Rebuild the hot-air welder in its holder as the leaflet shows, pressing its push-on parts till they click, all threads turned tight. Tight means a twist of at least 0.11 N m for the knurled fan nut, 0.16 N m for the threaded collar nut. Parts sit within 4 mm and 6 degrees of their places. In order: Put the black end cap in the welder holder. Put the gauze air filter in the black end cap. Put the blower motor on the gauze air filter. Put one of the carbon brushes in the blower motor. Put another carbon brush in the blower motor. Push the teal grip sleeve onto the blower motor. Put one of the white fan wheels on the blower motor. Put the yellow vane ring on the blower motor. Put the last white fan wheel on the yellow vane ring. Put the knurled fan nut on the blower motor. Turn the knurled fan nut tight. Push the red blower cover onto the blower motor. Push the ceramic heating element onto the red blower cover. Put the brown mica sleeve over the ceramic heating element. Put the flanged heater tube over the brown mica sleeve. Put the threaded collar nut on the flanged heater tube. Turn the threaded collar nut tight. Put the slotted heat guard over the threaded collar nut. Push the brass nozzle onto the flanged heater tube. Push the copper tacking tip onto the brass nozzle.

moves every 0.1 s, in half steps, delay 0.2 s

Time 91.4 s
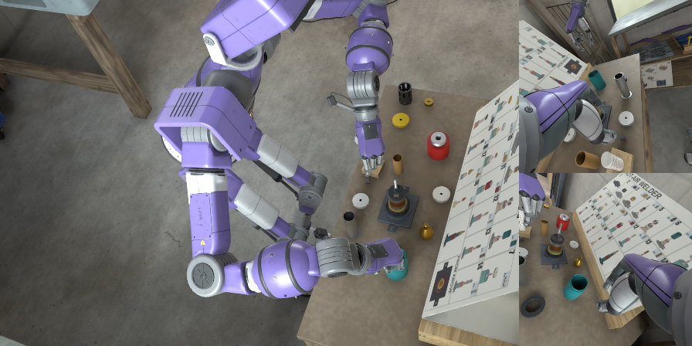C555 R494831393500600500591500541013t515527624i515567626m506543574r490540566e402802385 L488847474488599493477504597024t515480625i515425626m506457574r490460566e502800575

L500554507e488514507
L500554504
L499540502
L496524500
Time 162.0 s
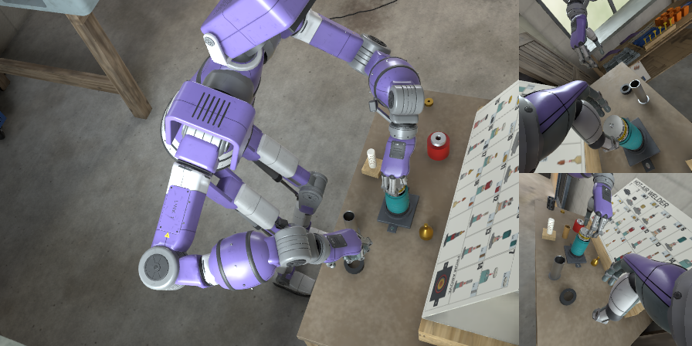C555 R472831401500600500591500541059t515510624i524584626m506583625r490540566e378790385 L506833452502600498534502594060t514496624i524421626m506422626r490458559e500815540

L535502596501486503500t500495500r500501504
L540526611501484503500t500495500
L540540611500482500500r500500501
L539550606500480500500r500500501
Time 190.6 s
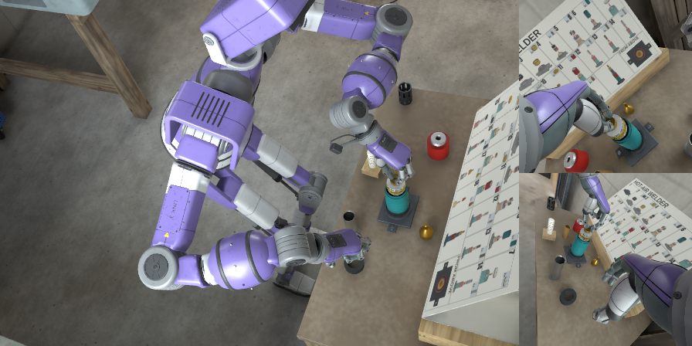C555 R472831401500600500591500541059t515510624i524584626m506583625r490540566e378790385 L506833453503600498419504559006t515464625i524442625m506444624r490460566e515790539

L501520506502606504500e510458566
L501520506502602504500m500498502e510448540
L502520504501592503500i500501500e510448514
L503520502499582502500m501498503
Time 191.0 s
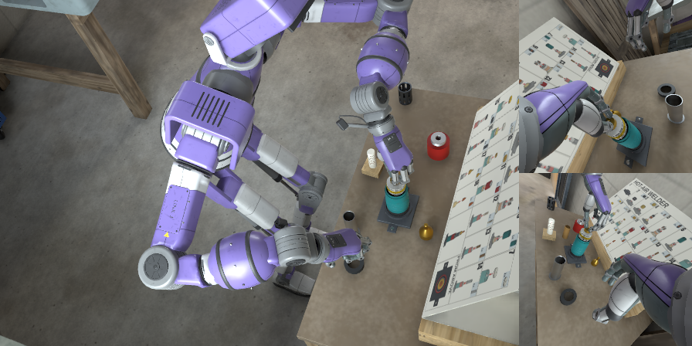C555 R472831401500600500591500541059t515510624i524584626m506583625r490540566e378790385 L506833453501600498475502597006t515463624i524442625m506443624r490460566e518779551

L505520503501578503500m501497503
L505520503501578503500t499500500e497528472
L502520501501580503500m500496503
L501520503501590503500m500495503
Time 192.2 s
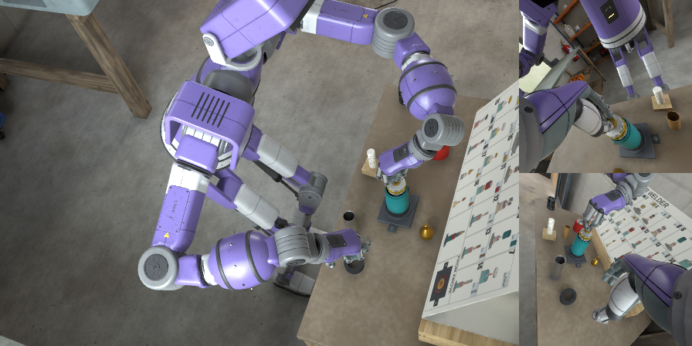C555 R472831401500600500591500541059t515510624i524584626m506583625r490540566e378790385 L506833453496600499600504494005t515463624i524442626m506444625r490460566e514778516

L500488500500464500500t501500500m500498500
L499498502500436500500m500503498e519504567
L501500503500412500500i500499501m500504498
L501500503500398500500
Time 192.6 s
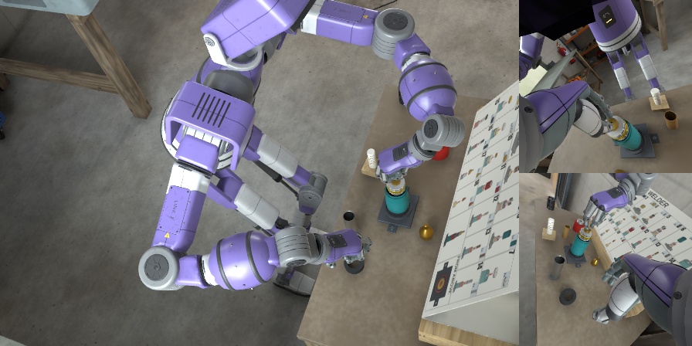C555 R472831401500600500591500541059t515510624i524584626m506583625r490540566e378790385 L506831453497600500600503509008t514464624i524444625m506438627r490460566e516778523

L500498500498396499500m500502499e512492600
L498498499497402501500
L499498502497410501500
L499500502500416500500
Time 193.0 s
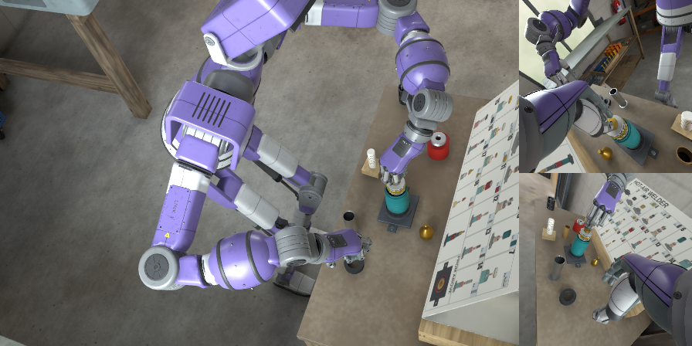C555 R473831401500600500591500541059t515510624i524584626m506583625r490540566e378790385 L506831453499600499567502574007t515464624i524442626m506442626r490460566e519777544

L497500501500418500500e499490535
L496500500497420501500e494522525
L498500499497418501500
L500500500500410500500
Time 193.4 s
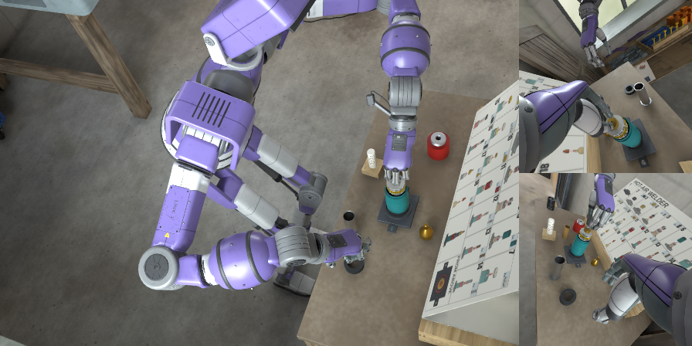C555 R472831401500600500591500541059t515510624i524584626m506583625r490540566e378790385 L506831453500600498512502599007t515464624i524443626m506442625r490460566e518776552

L501500498501404498500
L499502497499398497500
L499504497499404497500
L501506498501426498500e490526434
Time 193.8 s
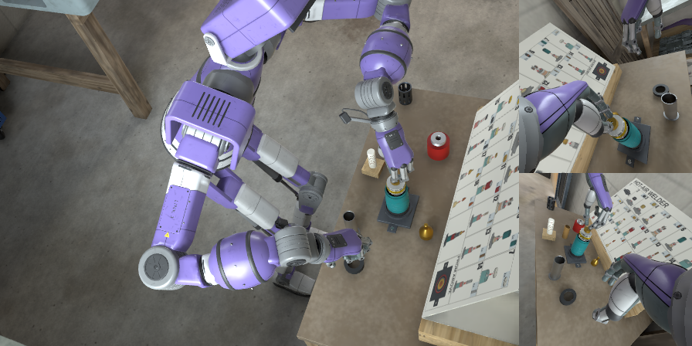C555 R472831401500600500591500541059t515510624i524584626m506583625r490540566e378790385 L506831453501600498446502584007t515464624i524443626m506442625r490460566e517784545

L500508500501452498500
L500506500501476498500
hold
hold
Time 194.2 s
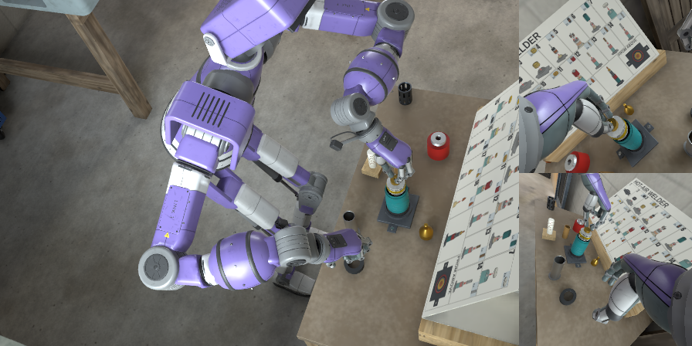C555 R472831401500600500591500541059t515510624i524584626m506583625r490540566e378790385 L506832453503600498414503550007t515464624i524443626m506442625r490460566e515789535

L500514500
L500524500502504501500
L499520502502522501500
L501518503502546501500e510486544
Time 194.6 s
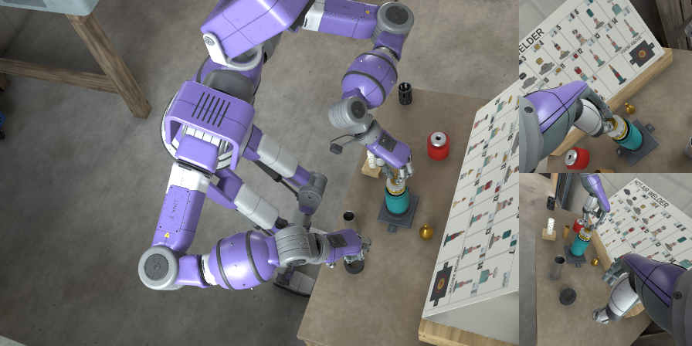C555 R472831401500600500591500541059t515510624i524584626m506583625r490540566e378790385 L506833453503600498413504550006t515464624i524443626m506443625r490460566e515789535

L501520503502572501500e511474564
L500520504503592502500i500500499e509468570
L500520504502602504500e508460562
L500520504501602503500m500498502e509450541
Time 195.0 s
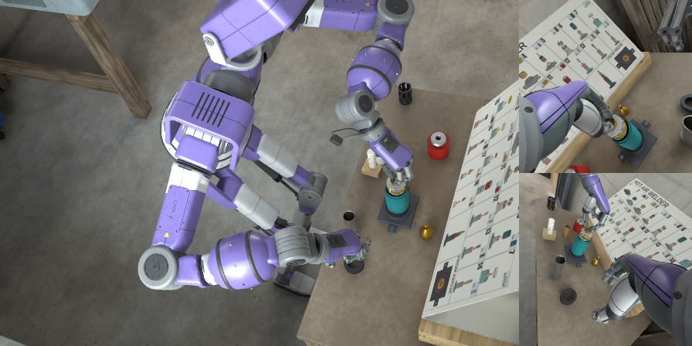C555 R472831401500600500591500541059t515510624i524584626m506583625r490540566e378790386 L506834453503600498440503580006t515464624i524443626m506443624r490460566e517783546

L502520504501592503500e509448515
L504520505501580503500t501493498i499503499m500501500r500500499
L505520503501574503500t501486495i499506498m500504498r500500497
L503520502501574503500t502481493i498509497m500507497
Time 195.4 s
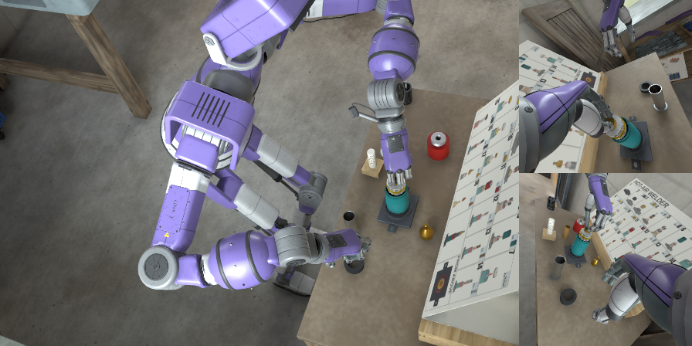C555 R472831401500600500591500541059t515510624i524584626m506583625r490540566e378790385 L506834453501600498506502600006t515464624i524442625m506444624r490460566e519772550

L502518501501578503500t502481493r500500497
L502518501501586503500r500500497
L503518499502594501500t503485494i498509497m499500500
L501518498500602500500t502489496i499508497m500498501r500500497
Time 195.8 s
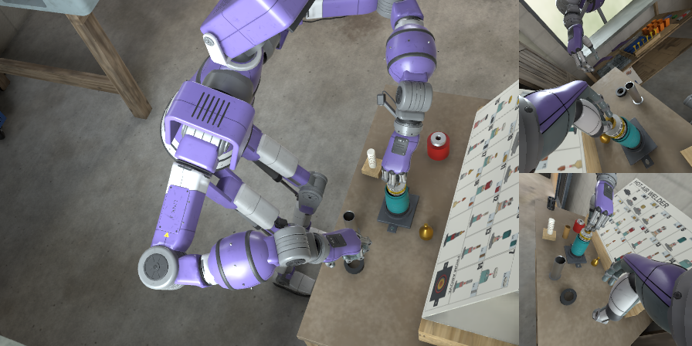C555 R472831401500600500591500541059t515510624i524584626m506583625r490540566e378790385 L506834453498600498558503582001t514461623i524441625m506450621r490460563e519776543

L501518498500606500500t502492497i499507498m500497502r500500497
L501518498500596500500t502493498i499506499m500497502e478500398
L498518499503574499500t502494498r500499497
L498508499501550498500m500498500
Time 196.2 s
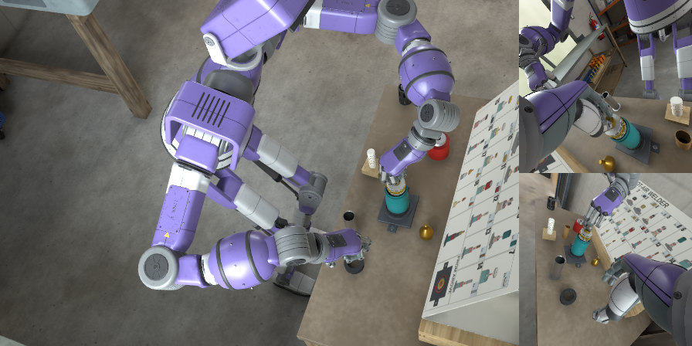C555 R472831401500600500591500541059t515510624i524584626m506583625r490540566e378790385 L506834453496600499598504520002t514461623i524441625m506448623r490460559e516778522

L500492500t501495499i499504499
L500482500500496500500t501497499i499503499m501498501r500498500
L500484500500472500500t501498500i499502499m500498501r500499501
L500494500500446500500t500505502i500498501m500497502r500501507e516500556
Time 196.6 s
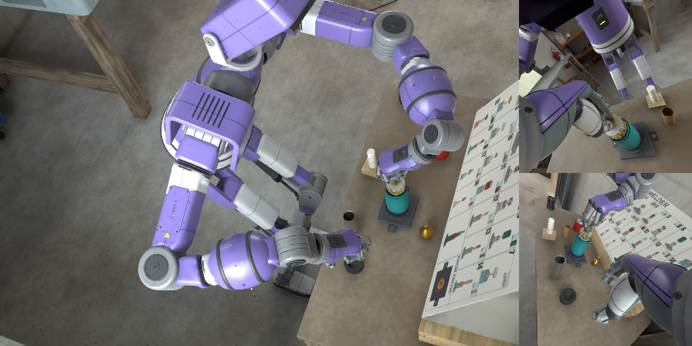C555 R472831401500600500591500541059t515510624i524584626m506583625r490540566e378790385 L506833453497600501600503492000t515459623i524444625m506446623r490459557e514777517

L500500500500418500500
L501500503500402500500e519498603
L501500503498396499500r500500504
L499498502497402501500
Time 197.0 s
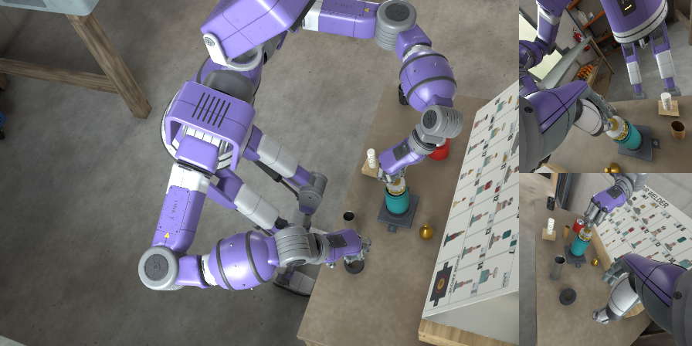C555 R472831401500600500591500541059t515510624i524584626m506583625r490540566e378790385 L506831453497600500592502538005t515463624i524443626m506443625r490459563e518777533

L497498501497410501500e505474570
L500500500500416500500
L497500501500424500500
L496500500497426501500e497502527
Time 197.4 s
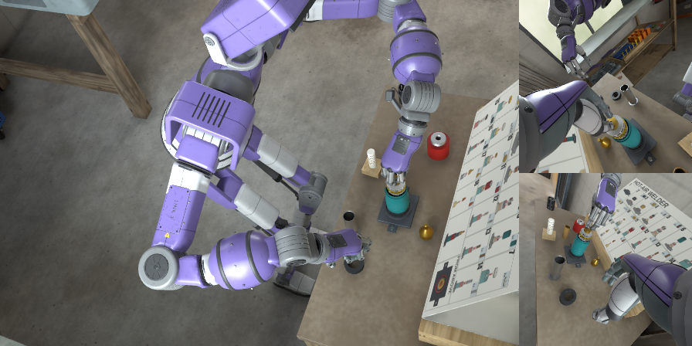C555 R472831401500600500591500541059t515510624i524584626m506583625r490540566e378790385 L506831453499600499545502589006t515463625i524443626m506443625r490459566e520771548

L496500500497424501500e491550521
L500500500500414500500e488570504
L503500499500404500500
L501500498498400499500
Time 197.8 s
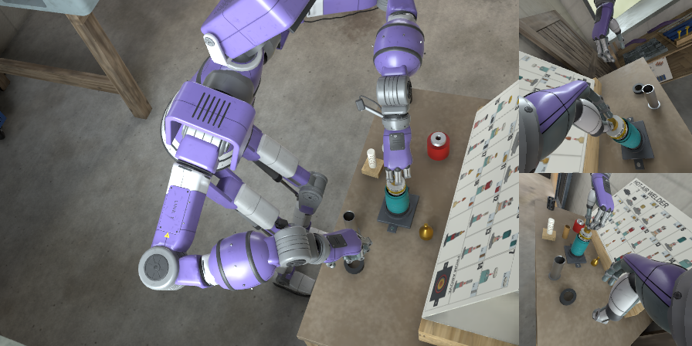C555 R472831401500600500591500541059t515510624i524584626m506583625r490540566e378790385 L506831453500600498490502599006t515463625i524443626m506443625r490459566e518778551

L499504497499398497500
L499506497501414498500e491532425
L498508499501436498500
L500506500501464498500
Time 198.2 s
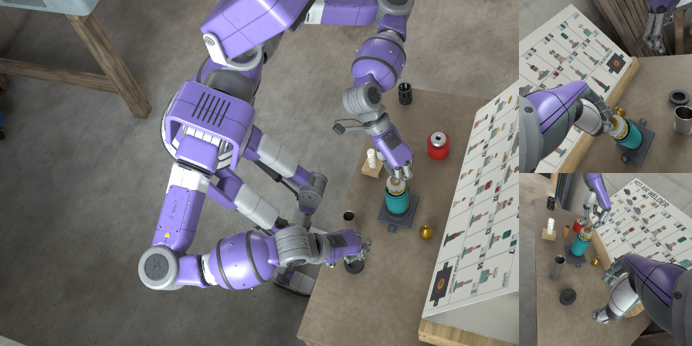C555 R472831401500600500591500541059t515510624i524584626m506583625r490540566e378790385 L506832453501600497427503568006t515463625i524443626m506443625r490459566e516787540

L499504502503486499500
hold
hold
L500500500
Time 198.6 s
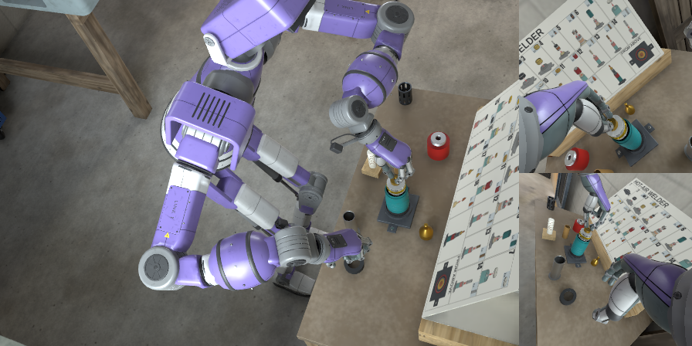C555 R472831401500600500591500541059t515510624i524584626m506583625r490540566e378790385 L506832453502600498413503549006t515463625i524443626m506443625r490459566e515789535

hold
L500506500
L500520500
L500524500500510500500
L501520503502530501500
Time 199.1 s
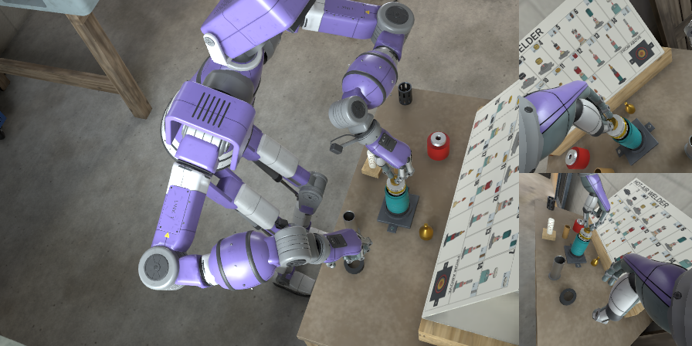C555 R472831401500600500591500541059t515510624i524584626m506583625r490540566e378790385 L506833453503600499413503550005t515463625i523443626m506443625r490459566e515790535

L500520504503556502500i501498500e510482551
L500520504503582502500e511470569
L500522504503596502500e509464568
L498522506503600502500t500499499i501497501m501499501e508456550
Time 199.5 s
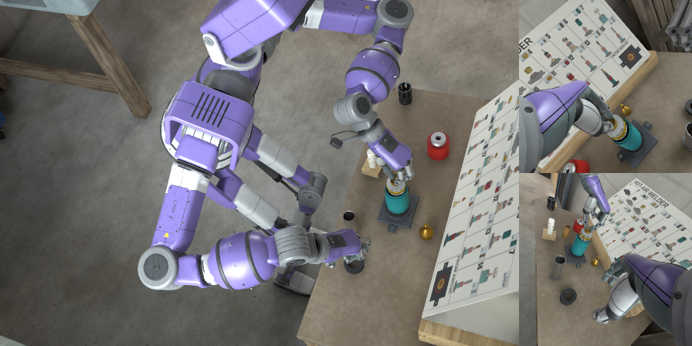C555 R472831401500600500591500541059t515510624i524584626m506583625r490540566e378790385 L506833453503600497432504573006t515464625i523444625m506443625r490459566e517785545

L498522506502598504500e510444525
L501522506502584504500t499499499
L504520505501574503500i501496502
L504520505502574501500
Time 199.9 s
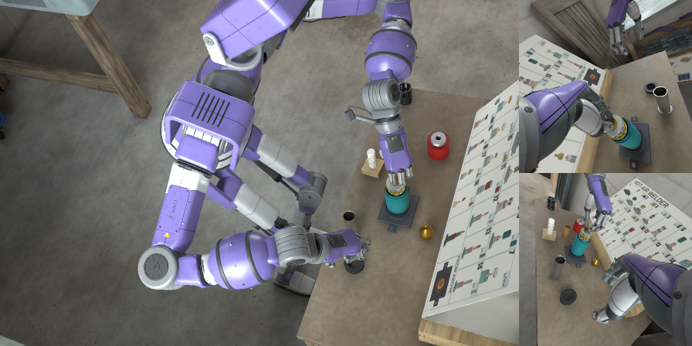C555 R472831401500600500591500541059t515510624i524584626m506583625r490540566e378790385 L506834453501600497497503600006t515464624i524444624m507444625r490459566e519773551

L504520505503576502500e498532470
L501520503503580502500t500499500m500498501
L501522503502588501500
L501522503503598499500i501496501
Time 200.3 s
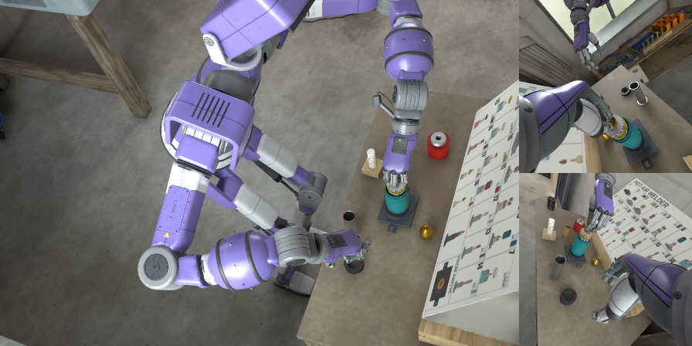C555 R472831401500600500591500541059t515510624i524584626m506583625r490540566e378790385 L506833453498600497550504586005t515464624i524443625m507443625r490459566e519776545

L501522503503604499500
L501522503503606499500t500500501i501496502e480502390
L501520503503590499500m499498502e477494402
L503518502504566498500t501500500m499497502e478496427
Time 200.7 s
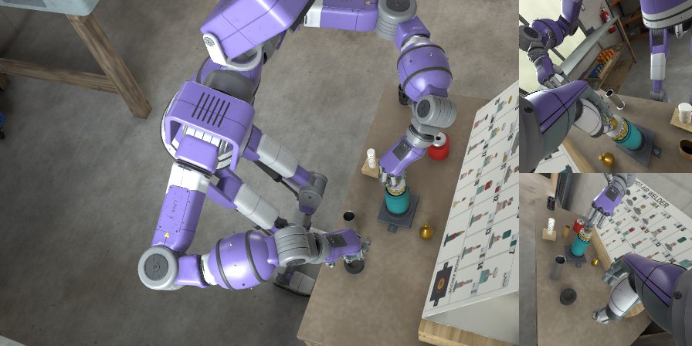C555 R472831401500600500591500541059t515510624i524584626m506583625r490540566e378790385 L506834453496600498595505532006t515464624i524443625m507443625r490459566e516779525

L503506502502538497500e487494461
L502490504i501495501
L501486503501486498500
L500488500501460498500i500501499m501501499
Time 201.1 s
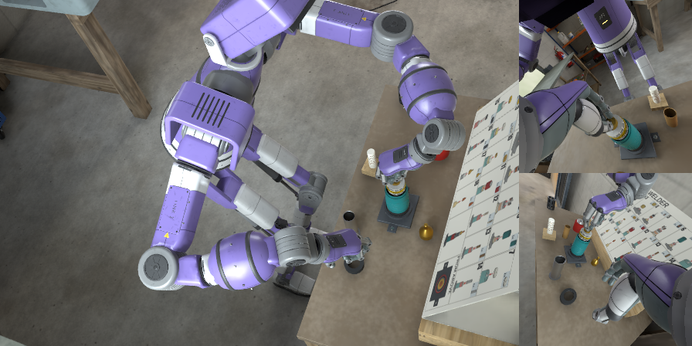C555 R472831401500600500591500541059t515510624i524584626m506583625r490540566e378790385 L506833453496600500600504491007t515463624i524441626m506441626r490459566e514777516

L499496502501434498500i499503499
L500500500500412500500m500502499e520502594
L501502503497400501500
L501500503498396499500i500501500e511488602
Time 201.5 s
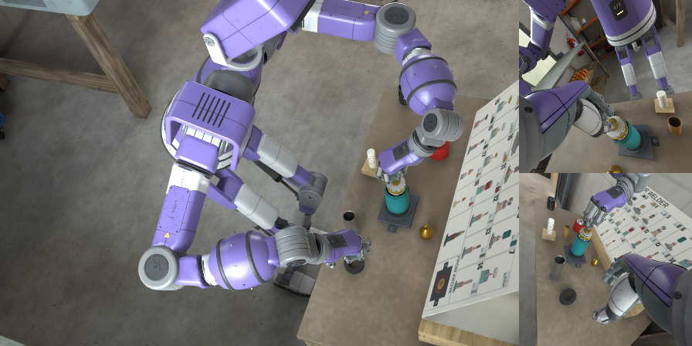C555 R472831401500600500591500541059t515510624i524584626m506583625r490540566e378790385 L506831453498600500596502527007t515463624i524441626m507442626r490459566e518777529

L499498502499402502500
L498500499497410501500
L500502500498416499500e504462545
L497500501500422500500e502474530
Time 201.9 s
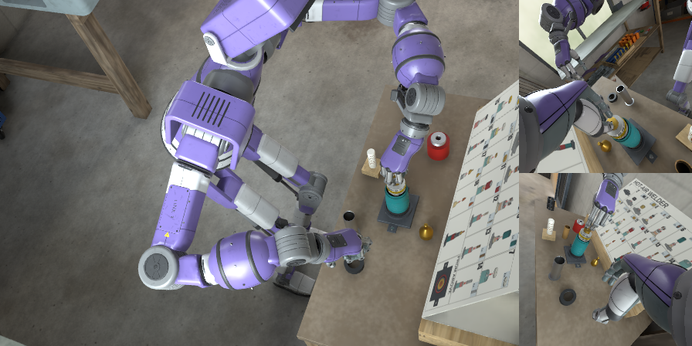C555 R472831401500600500591500541059t515510624i524584626m506583625r490540566e378790385 L506831453498600499553502585006t516463624i524442626m506443626r490459566e519774547

L494498501499426502500e495522523
L496500500499422502500e489564514
L500502500500410500500
L501500498499402497500
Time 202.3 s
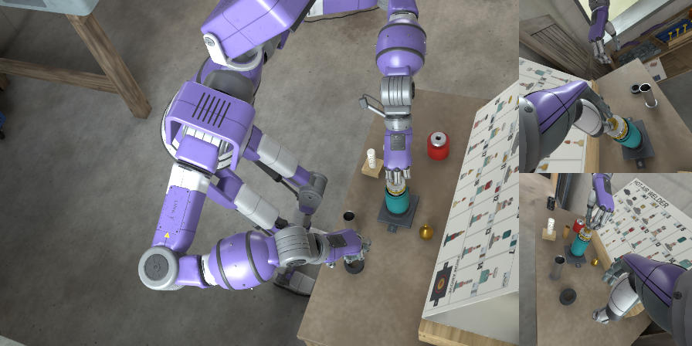C555 R472831401500600500591500541059t515510624i524584626m506583625r490540566e378790385 L506831453500600498498502600006t516463624i524443626m506443626r490459566e518777552

L502500497499396497500
L499504497499404497500
L501508498501424498500
L500508500501452498500
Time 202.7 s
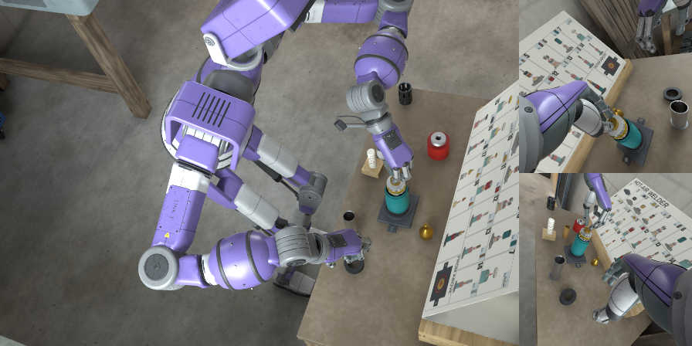C555 R472831401500600500591500541059t515510624i524584626m506583625r490540566e378790385 L506831453501600498432503573006t516463624i524443626m506443626r490459566e516787541

L500506500501476498500
L500502500
hold
hold
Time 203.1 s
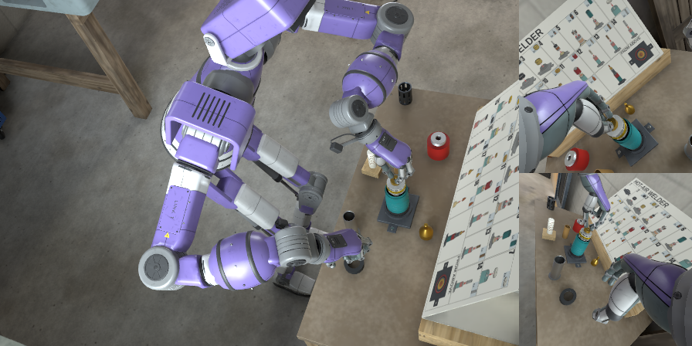C555 R472831401500600500591500541059t515510624i524584626m506583625r490540566e378790385 L506832453503600498413503549006t516463624i524443626m506443626r490459566e515790535

L500514500e500498500
L500524500502504501500
L501520503502522501500
L500518504502544501500t499499500m501499501
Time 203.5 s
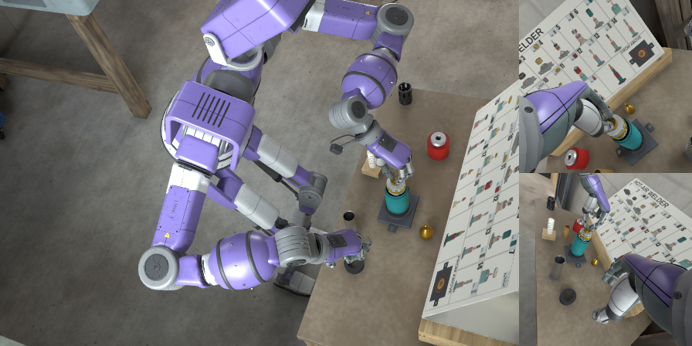C555 R472831401500600500591500541059t515510624i524584626m506583625r490540566e378790385 L506834453503600498413504550006t515464624i524443626m506444625r490459566e515789535

L501520503502572501500
L501520503503594502500m501498501e511466571
L500520504502600504500e512454560
L500520504501600503500i500500499m500498502e509446537
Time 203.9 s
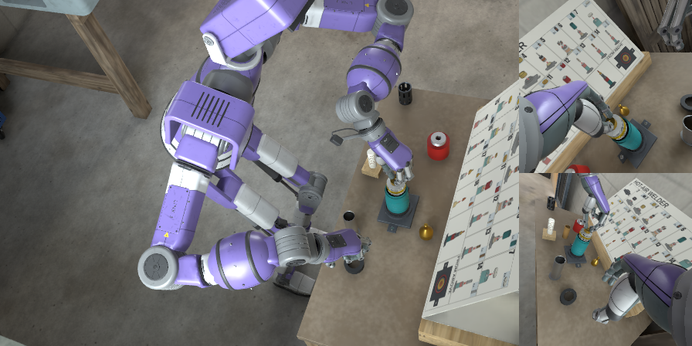C555 R472831401500600500591500541059t515510624i524584626m506583625r490540566e378790385 L506834453503600498440503580006t515464624i524443626m506444624r490459566e517784547

L501520506501588503500e507450514
L504520505501576503500
L503520502501572503500i500501500m500497503
L503520502501576503500
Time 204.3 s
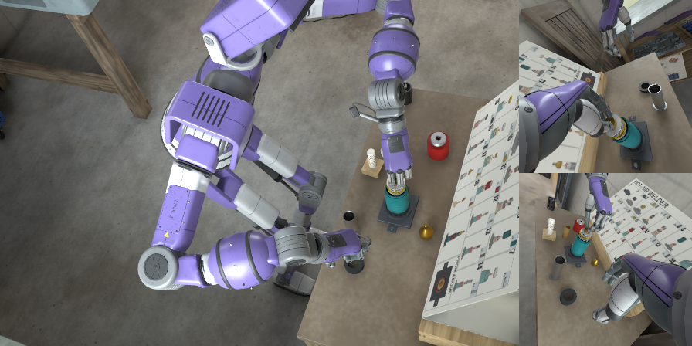C555 R472831401500600500591500541059t515510624i524584626m506583625r490540566e378790385 L506834453501600498505502600006t515464624i524442625m506444624r490459566e519772550

L503520502501578503500e496542466
L502520504501586503500m501496503
L501520503502596501500
L502520501502602501500
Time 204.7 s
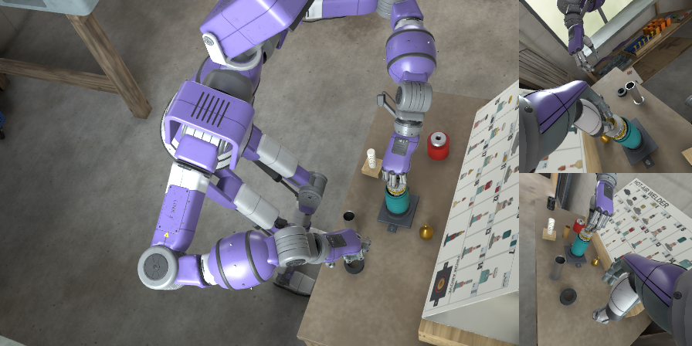C555 R472831401500600500591500541059t515510624i524584626m506583625r490540566e378790385 L506834453499600497558503582005t516464624i524443625m506444624r490459566e519777543

L502520501503604502500t498500500e482508391
L500520500503594502500m501495504e478498398
L500518500503578499500t497500501
L501510503503550499500m500495504
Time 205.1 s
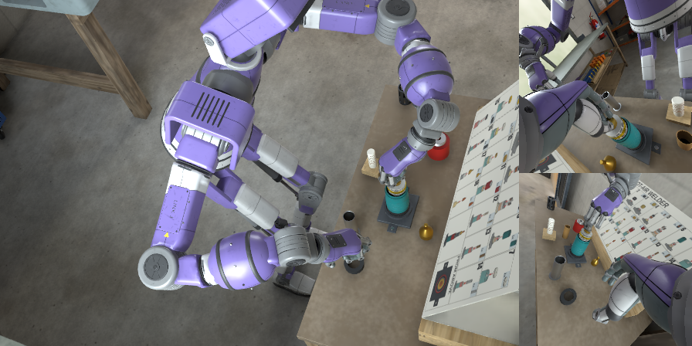C555 R472831401500600500591500541059t515510624i524584626m506583625r490540566e378790385 L506834453497600499598504521005t516463624i524442625m506444624r490459566e516778522

L501494503503524499500m500494504
L502484501503496499500
L500486500500470500500t500501499
L500496500500444500500t502500499m500502498e517500559
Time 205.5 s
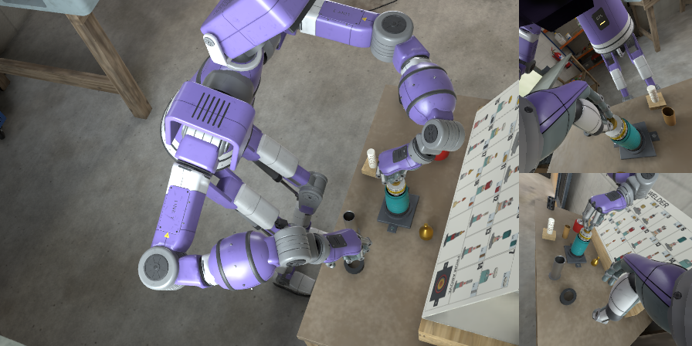C555 R472831401500600500591500541059t515510624i524584626m506583625r490540566e378790385 L506832453497600500600503491007t513463625i524443625m507440628r490459566e514777516

L501500503500420500500m500504497
L501500503500404500500
L499500502500396500500e514492604
L499500502499400502500
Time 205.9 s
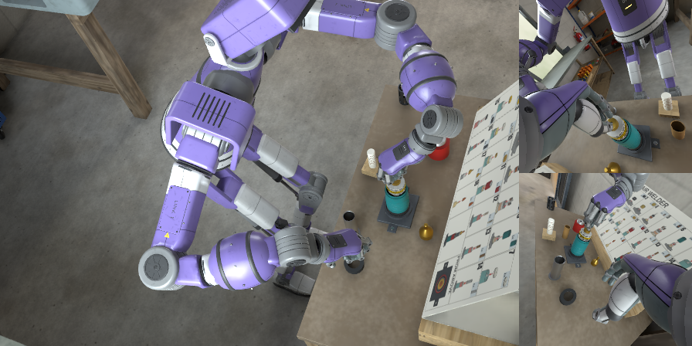C555 R472831401500600500591500541059t515510624i524584626m506583625r490540566e378790385 L506831453498600500592502538006t515463624i524443625m507441626r490459566e518778533

L499498502497406501500
L499500502498414499500
L497500501498420499500
L496500500499422502500e494516527
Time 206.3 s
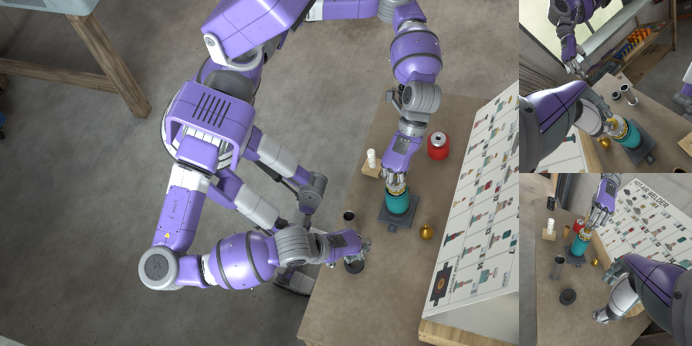C555 R472831401500600500591500541059t515510624i524584626m506583625r490540566e378790385 L506831453499600498545502590006t515463624i524443625m507442626r490459566e519773548

L496500500499422502500e486566517
L500502500500410500500e486576500
L501500498499404497500
L500500496499398497500
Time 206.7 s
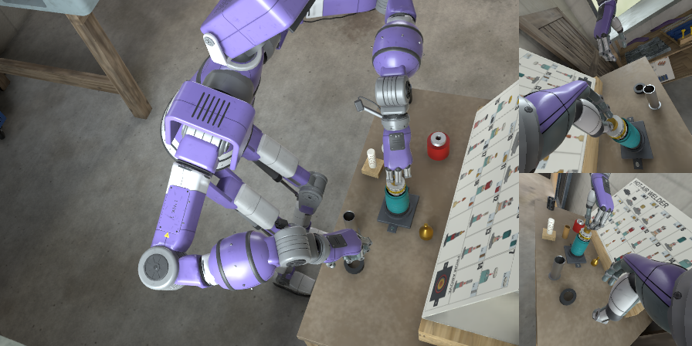C555 R472831401500600500591500541059t515510624i524584626m506583625r490540566e378790385 L506832454500600498487502599006t515463624i524443625m507442626r490459566e517781552

L501502498499402497500
L500506500500418500500e492522431
L500508500501442498500
L500506500503470499500
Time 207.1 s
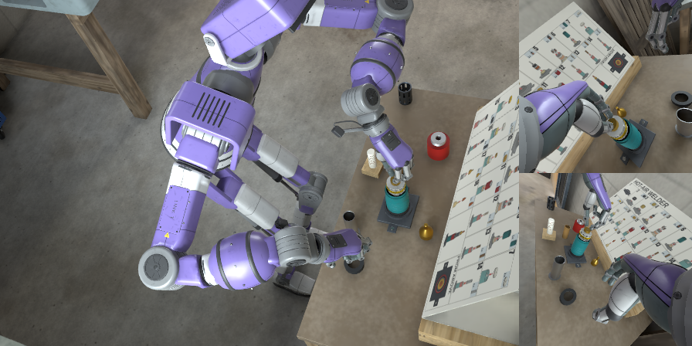C555 R472831401500600500591500541059t515510624i524584626m506583625r490540566e378790385 L506832453502600497425503566006t515463624i524443625m507442626r490459566e515789539

L500504500503490499500e499498487
hold
L500500500
L499504502
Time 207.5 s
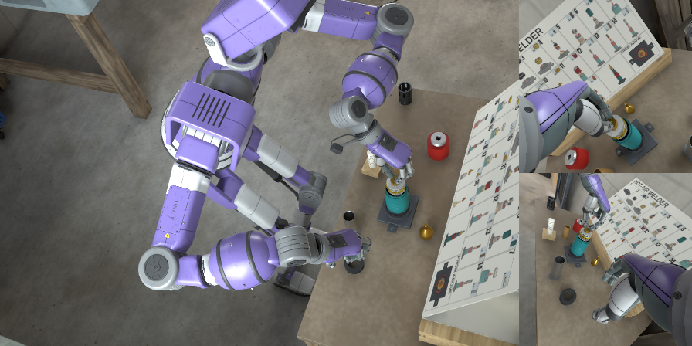C555 R472831401500600500591500541059t515510624i524584626m506583625r490540566e378790385 L506833453503600498413503549006t515463624i524443625m507442626r490459566e515789535

L500514500
L500524500500504500500
L499520502502524501500
L498520503502548501500i500498501
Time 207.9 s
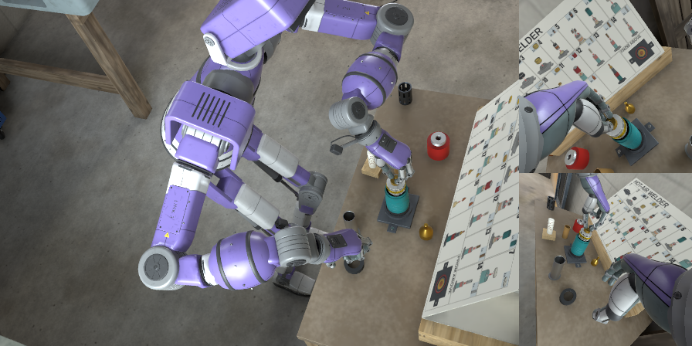C555 R472831401500600500591500541059t515510624i524584626m506583625r490540566e378790385 L506834453503600498413504550006t515464624i524444625m506443625r490459566e515790535

L500520504502576504500m500499501e512474567
L500520504503596502500e513460572
L498522506503602502500e510456559
L498522506502600504500i501497501m500498501e509446534
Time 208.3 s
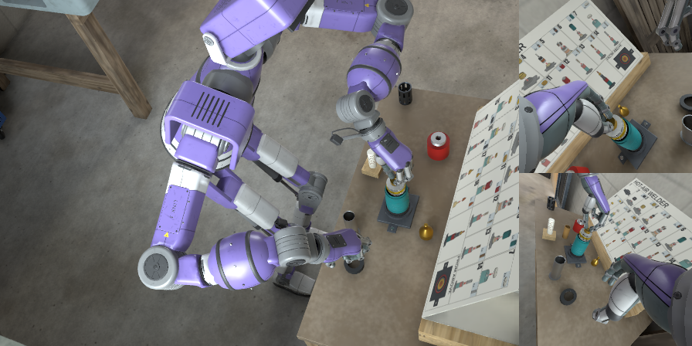C555 R472831401500600500591500541059t515510624i524584626m506583625r490540566e378790385 L506834453502600497441504581006t515464624i523444625m506444625r490459566e517784547

L501522506502590504500e510448511
L504522505503580502500t500498500i501497502
L504520505503576502500m500497502
L504520505502576501500i501496502
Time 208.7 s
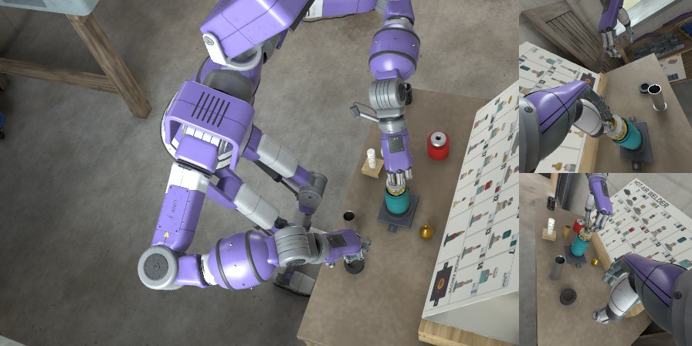C555 R472831401500600500591500541059t515510624i524584626m506583625r490540566e378790385 L506834453500600497507503600006t515464624i523444625m506444625r490459566e519773550

L502522504502580501500e494544461
L502522504503588502500i501496501e493544441
L501522503504598500500e492532416
L501522503503604499500t500500499e488516400
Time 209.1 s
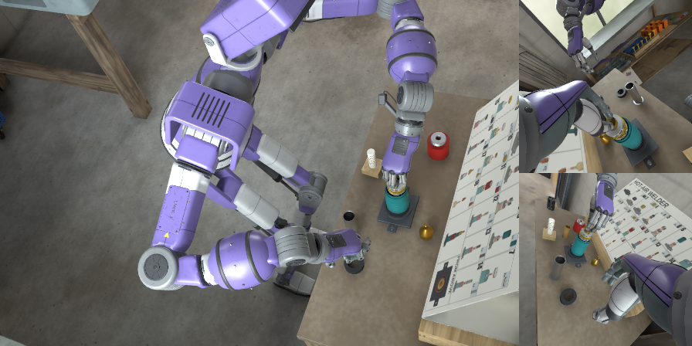C555 R472831401500600500591500541059t515510624i524584626m506583625r490540566e378790385 L506834453498600497560504580005t515463625i523443626m506443626r490459566e519778542

L501522503503608499500m500498501e480506390
L501522503503594499500e477500399
L501520503504572498500i502496501
L503508502502542497500t500500501
